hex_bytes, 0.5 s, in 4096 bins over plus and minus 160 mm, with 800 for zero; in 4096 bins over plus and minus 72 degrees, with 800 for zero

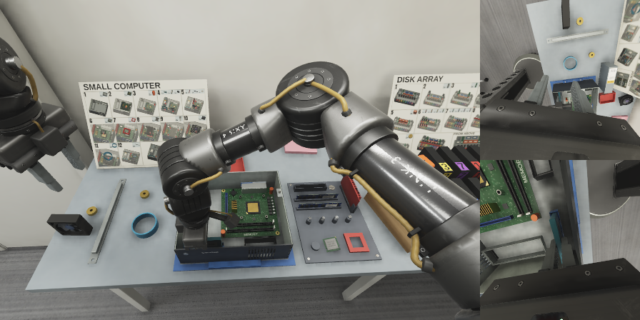R -98 586 263, 0 100 0, 4 0 -100, 8. L -329 343 284, 0 100 1, 32 0 95, 44. Base. Head -3 47. Camera 649, 0 73 68, 100 0 0

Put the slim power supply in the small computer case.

807809798800800800C9A7F28678388007FF7F2735800800800800800
